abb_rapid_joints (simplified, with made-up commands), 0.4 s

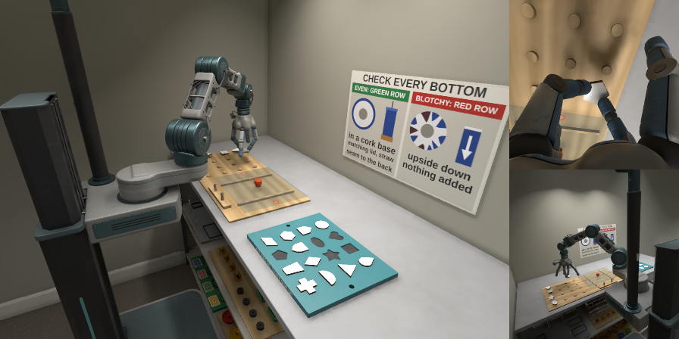R joints 2 -46 37 83 0 60 77, 556 306 98, 1 0 -100, 83 -56 0, 21, tips 0 -19 157, 98 0 156, 0 21 158, -98 0 155. Torso joints 588. Base. Camera 25 -924 558, 39 83 -40, 90 -43 -1
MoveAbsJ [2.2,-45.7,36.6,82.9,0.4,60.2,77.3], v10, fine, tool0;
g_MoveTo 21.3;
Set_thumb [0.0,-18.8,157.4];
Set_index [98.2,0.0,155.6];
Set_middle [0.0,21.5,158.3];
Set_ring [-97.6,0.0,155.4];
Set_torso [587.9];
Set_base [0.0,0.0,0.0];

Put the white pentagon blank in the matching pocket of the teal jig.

MoveAbsJ [21.2,-58.6,21.8,106.6,0.2,51.7,71.5], v400, fine, tool0;
g_MoveTo 6.4;
Set_thumb [0.0,-8.9,152.7];
Set_index [98.7,0.0,155.3];
Set_middle [0.0,4.2,149.5];
Set_ring [-97.7,0.0,155.4];
Set_torso [588.8];
